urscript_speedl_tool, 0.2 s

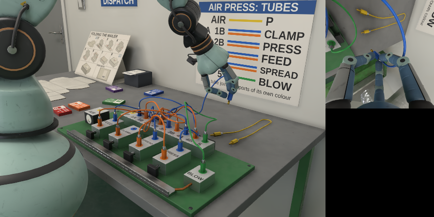R 198 229 801, 56 81 15, 82 -57 5, 11, tips 0 -21 146, 10 2 144, -10 3 144. Base. Camera 406, 0 34 94, 100 0 0

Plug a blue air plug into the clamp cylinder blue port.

speedl(in_tool([0.016, -0.046, -0.044, -0.23, -0.21, 0.63]), a=5)
rq_move(255)
set_thumb([0.000, 0.000, 0.000])
set_index([0.000, 0.000, 0.000])
set_middle([0.000, 0.000, 0.000])
set_base([0.000, 0.000, 0.00])
